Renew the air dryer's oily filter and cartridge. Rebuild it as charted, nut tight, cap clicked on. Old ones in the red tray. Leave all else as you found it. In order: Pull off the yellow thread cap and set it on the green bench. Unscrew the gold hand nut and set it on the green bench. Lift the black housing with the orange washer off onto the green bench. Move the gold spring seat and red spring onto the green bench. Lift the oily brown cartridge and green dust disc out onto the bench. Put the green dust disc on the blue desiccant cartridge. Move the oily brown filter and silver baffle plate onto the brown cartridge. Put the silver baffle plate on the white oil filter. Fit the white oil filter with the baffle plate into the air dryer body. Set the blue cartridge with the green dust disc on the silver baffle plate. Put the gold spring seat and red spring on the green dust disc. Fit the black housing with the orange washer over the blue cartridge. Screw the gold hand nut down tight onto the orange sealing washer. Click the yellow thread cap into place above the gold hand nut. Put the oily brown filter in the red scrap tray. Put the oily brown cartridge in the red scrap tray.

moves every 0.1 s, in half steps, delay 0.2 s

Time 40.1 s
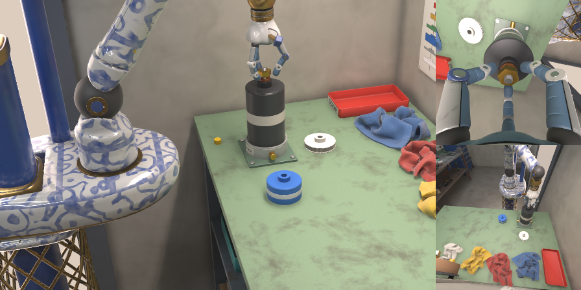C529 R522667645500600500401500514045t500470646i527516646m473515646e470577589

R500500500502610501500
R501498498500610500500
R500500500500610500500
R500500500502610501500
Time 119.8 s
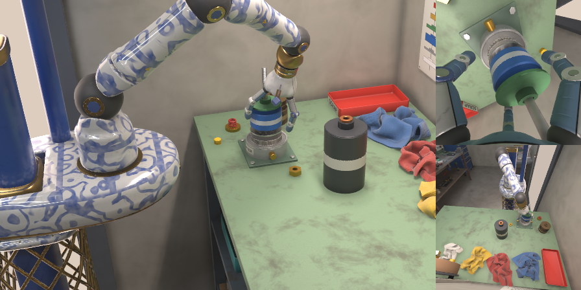C529 R526697642475594524432465564118t500433647i558533646m442534647e491596580

R497408515494500495500
R493414537490500490500
R486430564490500490500i499500500
R476458581490500490500t500506500i494497500m505497500
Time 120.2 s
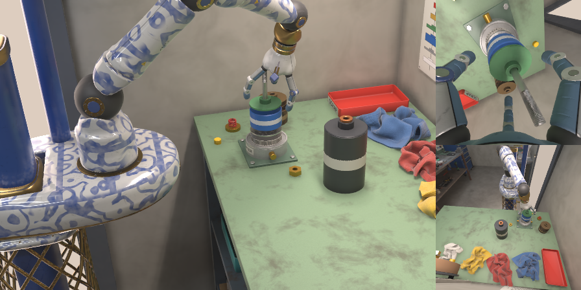C529 R526680644478595522431469565118t500433647i558533646m442534647e485589581

R467490590490500490500t500511500i489494500m510494500
R460518590491500491500t500511500i489494500m510494500
R455540583493500493500t500508500i489494500m510494500
R453558572494500491500i489494500m510494500
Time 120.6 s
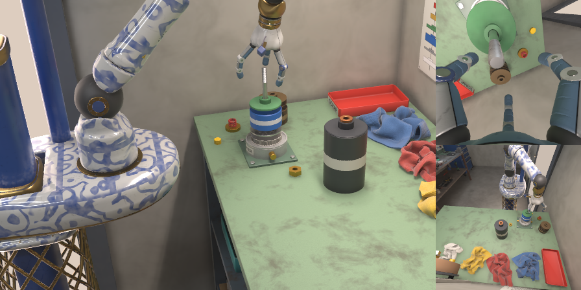C529 R520674662485598514429480567103t500440647i551530646m448530647e480585593

R453568562494500491500t500504500i489494500m510494500
R452576549493500493500t500505500i490494500m510494500
R454582541493500493500t500508500i496497500m504497500
R456588530494500491500t500509500i496497500m504497500
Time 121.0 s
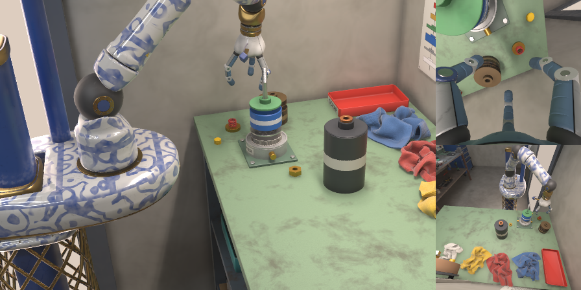C529 R512685675490599509428487568084t500446647i541524646m458524647e479589606

R458590521494500491500t500507500i500499500m501500500
R465580512493500493500t500502499i494496499m507496499
R474566506493500493500t500502500i499499500m503499500
R484542501i499500500m501499500
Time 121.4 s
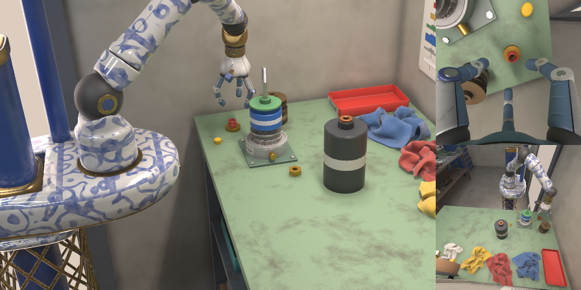C529 R501706683497600503427496569068t500456647i535520647m464521647e478596618

R496516499498500496500t500506499i496498499m504498499
Rt500502500i501501500m499500500
Rt500502500i498499500m502499500
Rt500501501i502502501m498501501
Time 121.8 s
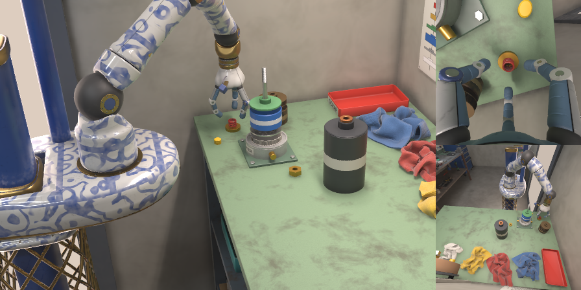C529 R499714683500600500427500569063t500458647i533519646m467519646e477599624

R500516500
R500542500t500501500
R500554500
R500552500t500501500i500499500m501499500
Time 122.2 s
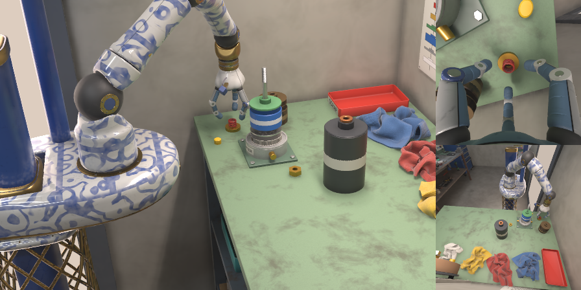C529 R499716683500600500427500569061t500461647i533519647m467519647e477600624

R500536500t500507500i495496500m506497500
R500518500t500512500i490494500m511494500
Rt500512500i490494500
R500502497t500504499i495497499m506497498
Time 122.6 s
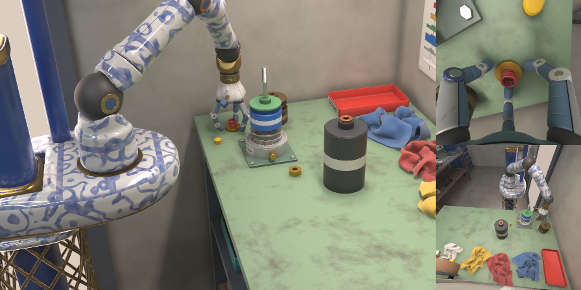C529 R499726683500600499427500569055t500464647i531518647m469518647e479606628

Rt500506497i491495496m508495496
Rt500510496i486492494m513492494
Ri487492495
R504482498
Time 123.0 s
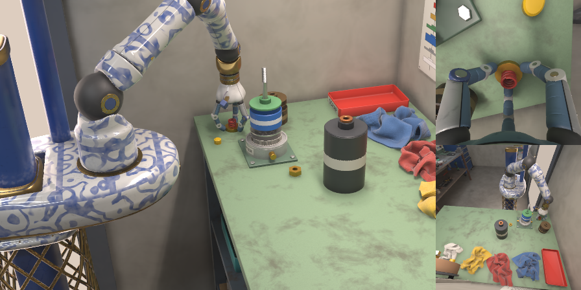C529 R499726683500600500427500569043t500470646i526515646m475515646e479606628

R507454493
R515426486
R521406481m512494495
R526398477
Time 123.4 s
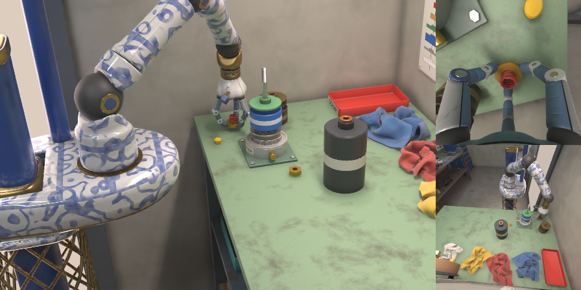C529 R500720682500600500427500569042t500471646i525515646m475514646e479604626

R527398475
R526398477
R525398476i489492496
R527400473
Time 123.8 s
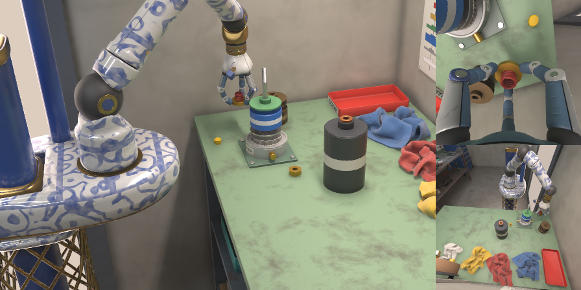C529 R506698677500600500427500569042t500471646i525515646m475514646e476592616

R528400468
R527404463
R528406458
R529412449
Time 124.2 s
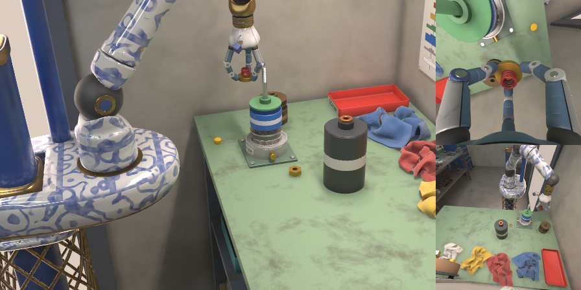C529 R511679672500600500427500569042t500471646i526514646m476514646e472584607

R532418439
R530436431
R529458425i488492495m511494496
R525484431
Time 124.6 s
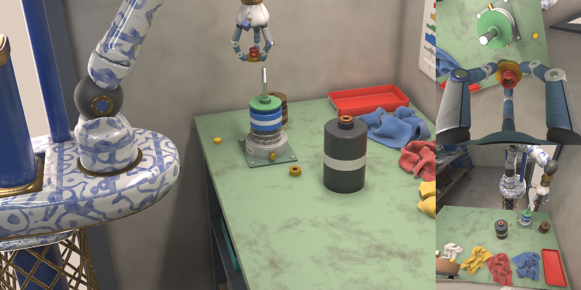C529 R518658659500600500427500569042t500471646i526514646m476514646e467578599

R517506448
R508514471
R503506490
hold
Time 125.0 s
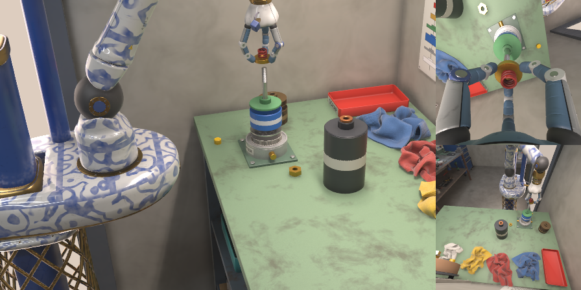C529 R522656646500600500427500569042t500471646i526514646m476514646e465574592

hold
R500500500
R500506500
R502512501
R502516501
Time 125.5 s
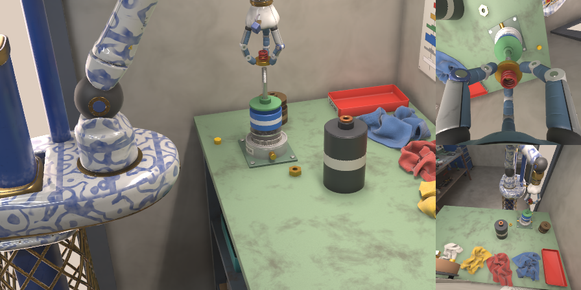C529 R522657645500600500427500569042t500471646i526514646m476514646e465574591

R500522500t500510496m510493496
R500528500
R500534500
R500540500
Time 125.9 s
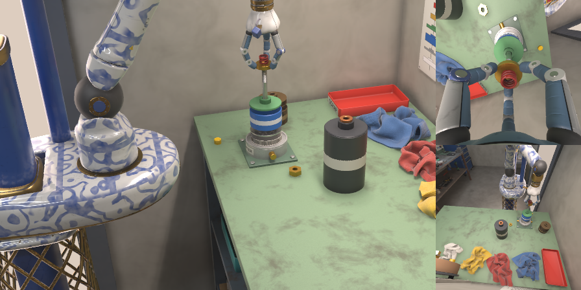C529 R523660646500600500427500569042t500471646i526514646m476514646e466575592

R500546500
R500556500
R500564500
R500556500
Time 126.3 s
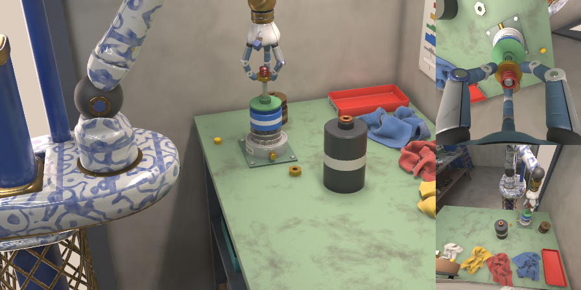C529 R523668645500600500427500569042t500471646i526514646m476514646e469577592

R498542499t500507498i491494497m508495498
R498522499t500502499i497498499m503498499
R500508500t500499500i501500500m499500500
Rt500499500i501501500m499501500
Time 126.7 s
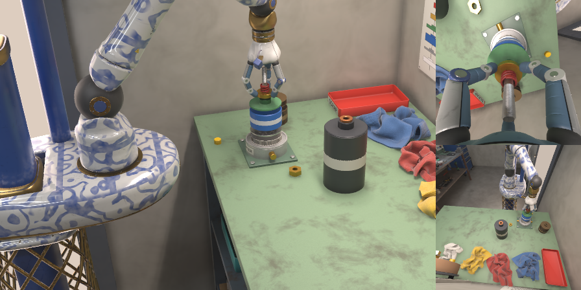C529 R523682646500600500427500569042t500471646i526514646m476514646e473580594

R500500500t500499500i502501500m499501500
Rt500498500i502501500m498501500
Rt500494500i505503500m495503500
Rt500493500i505503500m493504500
Ri504503500
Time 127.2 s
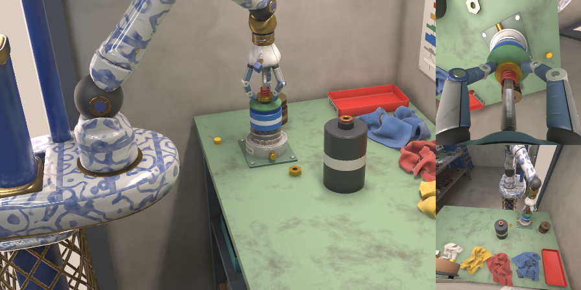C529 R523683646500600500427500569046t500469646i528515646m474515646e473581594

hold
R498494499i501501500
R498470496i501501500m499501500
R500446493
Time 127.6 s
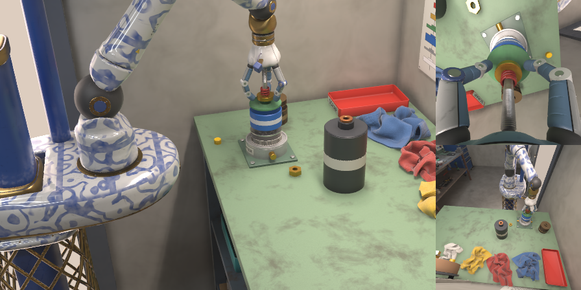C529 R523683646500600500427500569059t500462646i533518646m468519646e473581594

R507444483
R523458472t500502500i498499500m502499500
R547478452i497498500m503498500
R566492439t500506499i492495498m508495498
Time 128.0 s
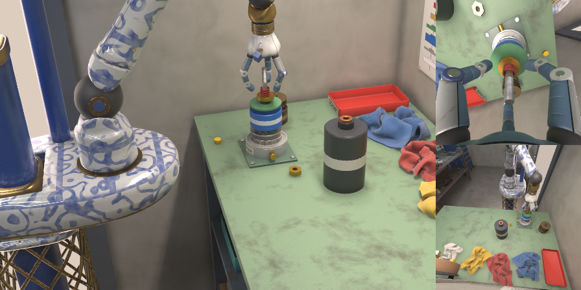C529 R523675644500600500427500569061t500462646i534519646m466519646e470578592

R575502430t500501500i499499500m501499500
R576506432t500505499i494497499m506497499
R575508430t500498501i503502501m497502501
R575506430
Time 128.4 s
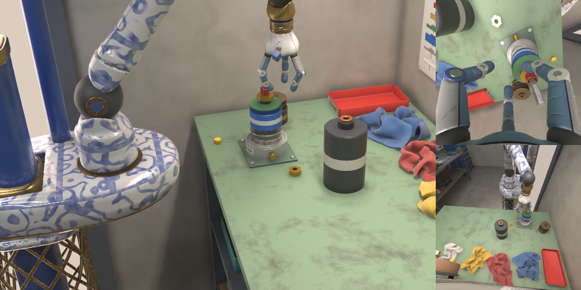C529 R534671634500600500427500569052t500465646i529517646m471517646e474580587

R575506430
R573504429t500499500
R573504429
R569502431
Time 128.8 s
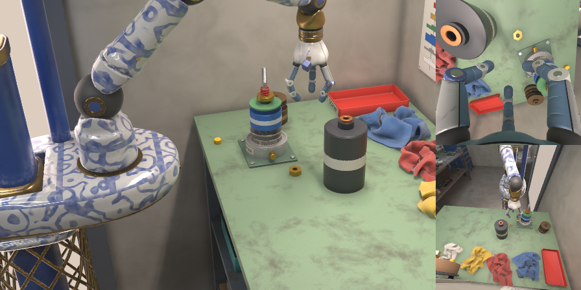C529 R552673617499600500427499569055t500464647i531518646m469518646e483587582

R558502440
R543502457
R524502478
R507500493
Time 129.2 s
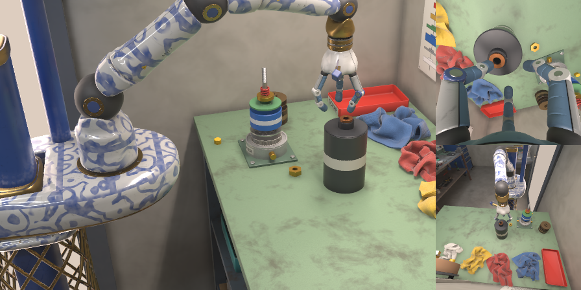C529 R567674602499600500427499569056t500464646i531518646m469518646e491596578

hold
hold
R500522500
R501542498
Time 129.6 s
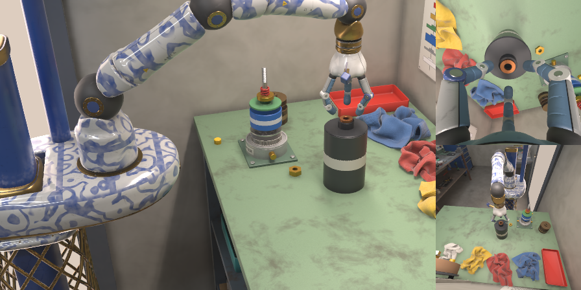C529 R570674599500600500427500569056t500464646i531518646m469518646e493598577

R501546498
R500538500t500503500i498499500m502499500
R500524500t500508500i493496500m507496500
R500510500t500512500i490494500m510494500
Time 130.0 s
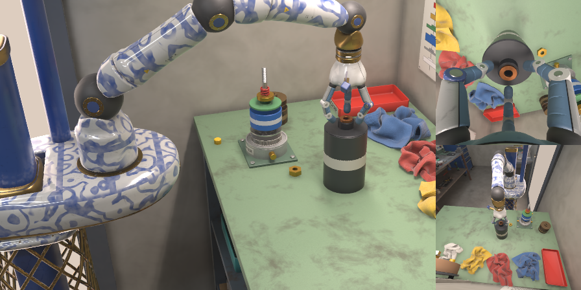C529 R570681599500600500427500569056t500464646i531518646m469518646e494600577

Rt500512500i490494500m510494500
Rt500511500i490494500m510494500
Rt500503499i497498499m503498499
Rt500514493i483490491m517490491
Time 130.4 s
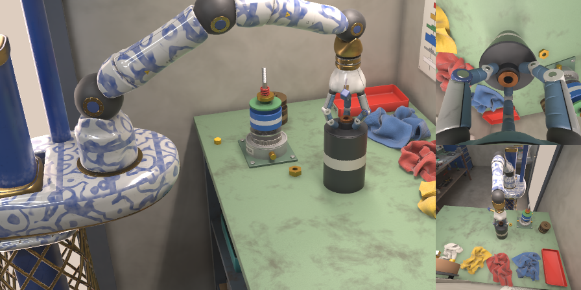C529 R570684599500600500427500569037t500474647i523513647m477513647e494601577

R499498502t500525485i470483479m530482479
R494480505t500530482i465480473m535480473
R486456512m534480474
R475426524i467480475
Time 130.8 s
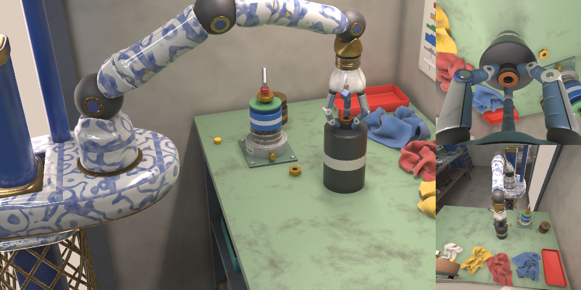C529 R570684599500600500427500569033t500475647i522512646m479512646e494601577

R466406534t500527484
R459398540
R456398540
R456400540
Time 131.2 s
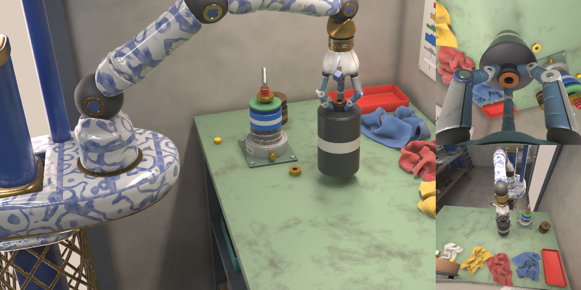C529 R565671604500600500427500569032t500477645i521513646m479513646e489593578

R458402541
R458402541
R458402541
R457402543
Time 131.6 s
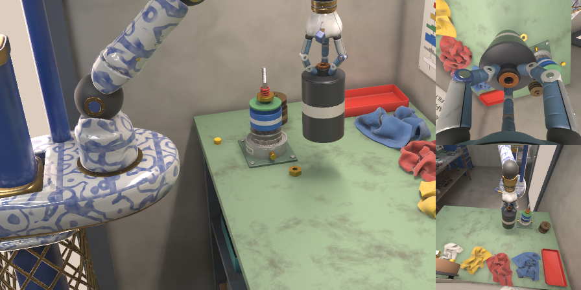C529 R556650613500600500427500569032t500477645i521513646m479512646e480585582

R456404545
R453408545
R451412548
R444422554
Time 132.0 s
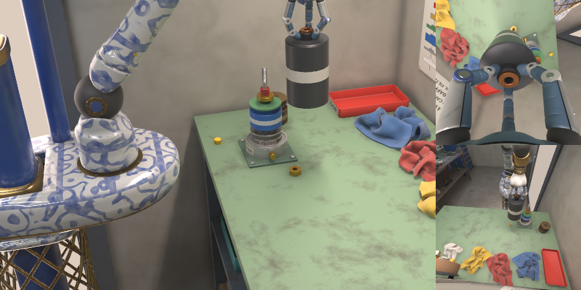C529 R547630622500600500427500569032t500477645i521513646m479512646e475580587

R439436557
R434462561
R434488561
R444504551
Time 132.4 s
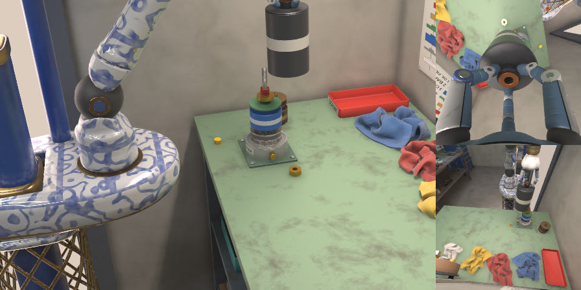C529 R535614634500600500427500569032t500477645i521513646m479512646e470578592

R457508536
R478506516t500527485i467479475
R492500504
hold
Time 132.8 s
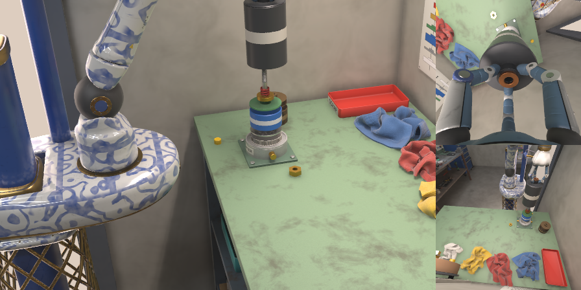C529 R523614645500600500427500569032t500477645i520513646m479512646e464574594

hold
R501520498503500500500
R501546498504500501500
R500564497503500502500
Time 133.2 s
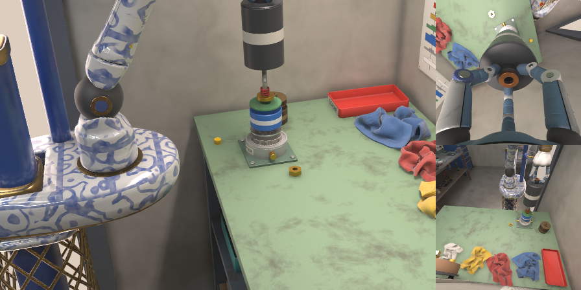C529 R522615645500600500427500569032t500477645i521512646m479512646e463574594

R500574497
R498578499
R498574499
R498562499
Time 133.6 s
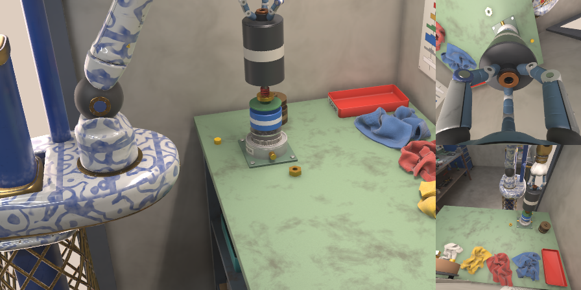C529 R523629645499600502427498569032t500477645i521512646m479512646e461573592

R500548500
R500540500
R500538500
R498538499
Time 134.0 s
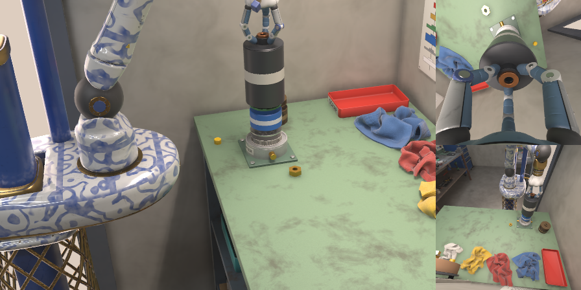C529 R523644645499600502427498569032t500477645i521512646m479512646e462573591

R498538499
R498540499i467478474
R500540500
R500540500
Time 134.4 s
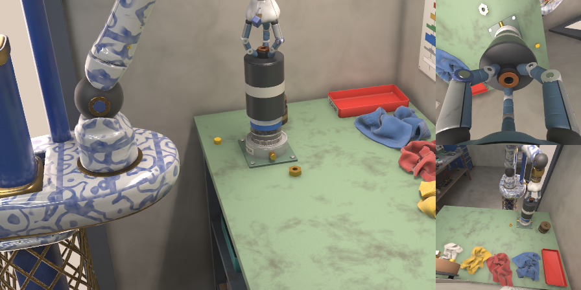C529 R523653645499600502427498569032t500477645i521512646m479512646e463574591

R500538500
R498540499
R498540499
R500536500
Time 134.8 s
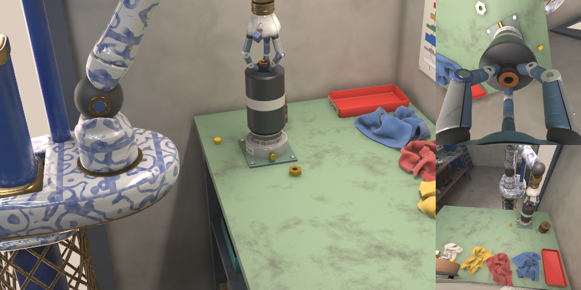C529 R523663645499600502427498569032t500476645i521512646m479512646e466575592

R500532500t500521490i474483482m527484482
R498520499t500507498i490494496m510494496
Rt500499500i500500501m499500500
R498498499t500499500i501501500m499501500
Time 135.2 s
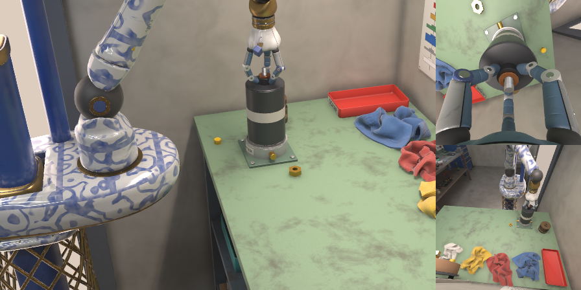C529 R523672645499600502427498569032t500476645i521512646m479512646e469577593

R500500500t500499499m499501499
Rt500499499i501501499m499501499
Rt500495500i505503500m495503500
Rt500490501i509505500m492504501
Rt500492501i508505500
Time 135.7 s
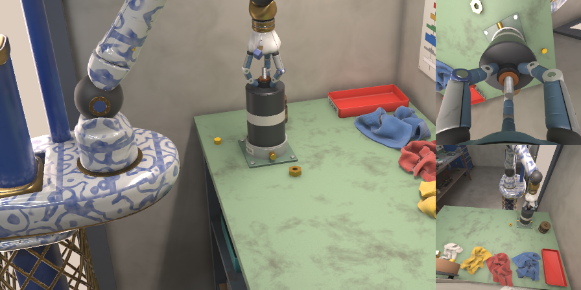C529 R523674645499600502427498569038t500473646i523513646m477514646e469577593

Ri504503500
R501494498
R503466495
R507436490500502500500
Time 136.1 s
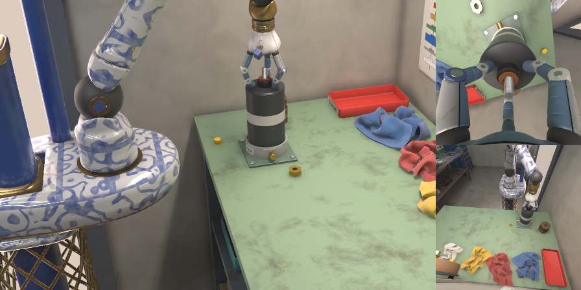C529 R523673645499600502427498569055t500465646i531518646m470517647e469577593

R520440475500504500500
R536464460500506500500t500503500i498499500m503499500
R548502443500506500500t500505500i496498500m504498500
R552536434497506500500
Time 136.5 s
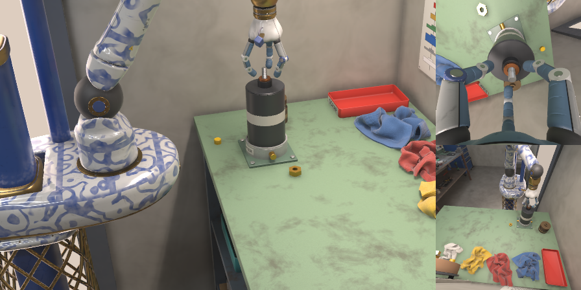C529 R524665644499600502428498569055t500464647i531518646m469518647e467575591

R549562435497508500500t500503499i496497499m505497498
R543580440498508499500t500511496i486491495m515491494
R531590446500506497500t500500501i499499500m500499500
R521594454500504497500t500498501m497502501
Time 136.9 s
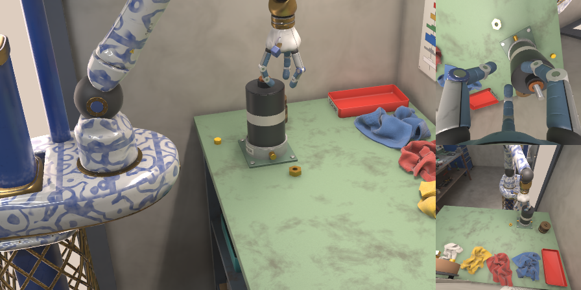C529 R534667631499600501431498573047t500469646i528517646m473516647e472578587

R512598459498506499500m492504503
R504600464498506499500
R498602469501506498500
R495600472501506498500
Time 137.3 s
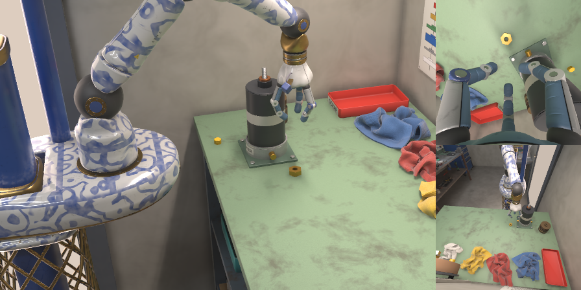C529 R540687620500600501435499576041t500471646i524514646m476514646e480585584

R494586478498506499500
R493566485498506499500
R495534494
R498510499
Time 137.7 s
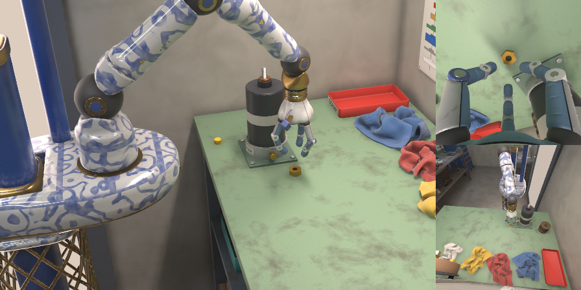C529 R540711613499600501439499579045t500469646i526515646m473515646e488593584

R500500500
hold
R500502500500502500500
R500514500500512500500
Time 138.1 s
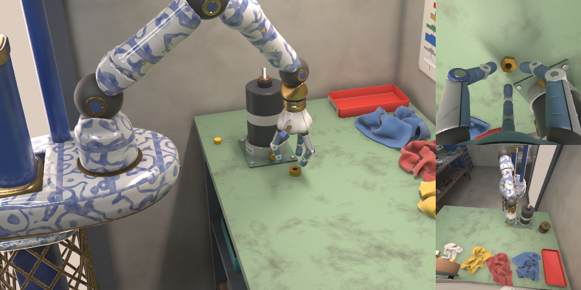C529 R539716612500600500440500580045t500469646i526515646m473515646e490595584

R499528502500522500500
R500540500500522500500
R500544500500516500500t500502500i499499500m502499500
R500532500500510500500t500508500i494497500m507496500
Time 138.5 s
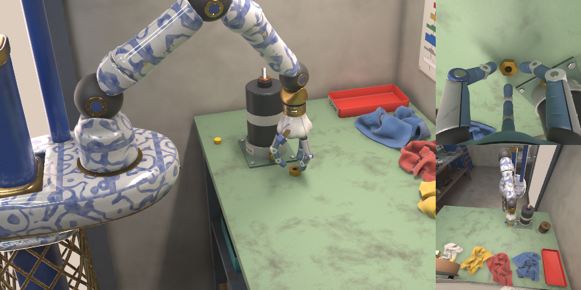C529 R539720612500600500449500586045t500469646i526515646m473515646e491596586

R500512500t500511500i491495500m510495500
Rt500510500i491495500m510495500
Rt500504499i495497499m506497498
Rt500508496i489494495m511494494
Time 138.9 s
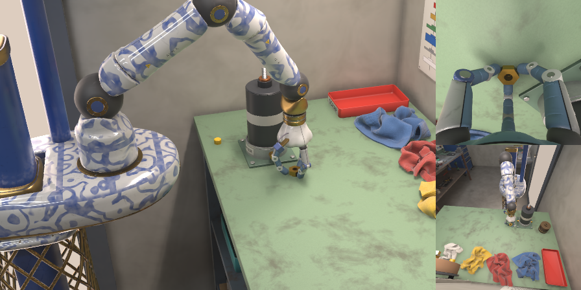C529 R539726612500600500454500589031t500477647i521512646m480512647e493600588

Rt500513493i482490490m518489489
R499496502t500514493i481490489m518489489
R498476503500496500500
R496452509500494500500
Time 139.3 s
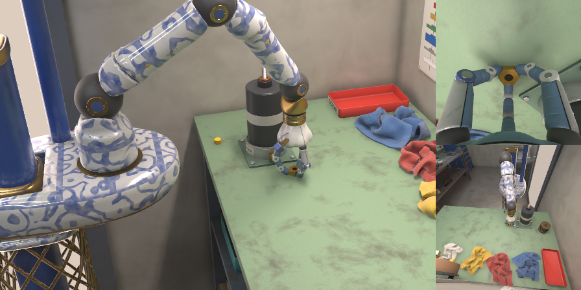C529 R539726612500600500454500589026t500479646i519511646m482511646e493600588

R491428516500492500500i483490490
R489410522500492500500
R490400525500494500500
R491400523499494502500
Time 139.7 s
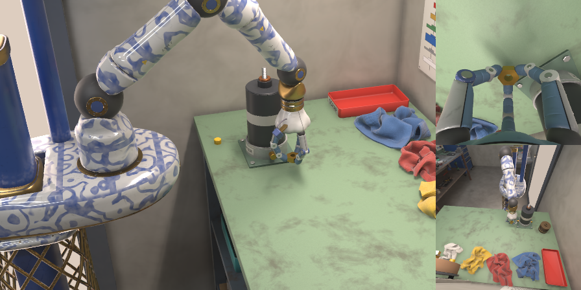C529 R538716614500600500451500587026t500479646i518511645m481510646e489594587

R490402525499494502500
R490402525500494500500
R488400523500492500500
R488402523502492501500
